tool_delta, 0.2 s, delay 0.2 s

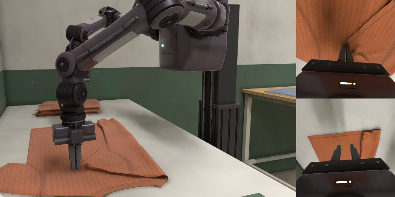R -317 209 1261, 1 100 0, 94 0 34, 30. L -209 322 774, 0 100 1, 91 0 42, 2. Base. Camera 341, 0 16 99, 100 0 0

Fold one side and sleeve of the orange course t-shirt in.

R500500500 L498501480500499494503
